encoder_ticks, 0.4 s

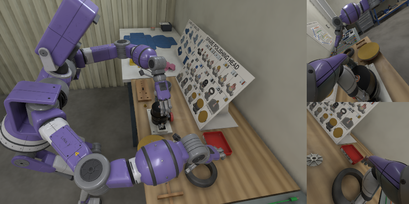R joints 107 57 -69 70 86 -60 -11, 646 -367 62, 0 -1 -100, 94 34 0, 96, tips 15 -34 108, 21 128 109, 4 129 110, -13 129 106. L joints 122 24 -86 87 103 -60 -21, 533 -56 105, 1 0 -100, -16 99 0, 80, tips 18 1 125, 22 -94 126, 4 -95 126, -12 -91 122. Torso joints 365. Base. Camera 369 -699 703, 15 75 -65, 98 -17 3
3265,2699,1268,2840,3025,1370,1923,96,15,-34,108,21,128,109,4,129,110,-13,129,106,3439,2316,1072,3033,3218,1369,1812,80,18,1,125,22,-94,126,4,-95,126,-12,-91,122,365,0,0,2048

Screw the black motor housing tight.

3265,2699,1267,2842,3025,1370,1924,96,15,-34,107,21,129,109,4,129,110,-13,129,106,3390,2169,1174,2736,3366,1072,1264,82,17,2,125,21,-96,126,4,-96,126,-12,-93,122,365,0,0,2048
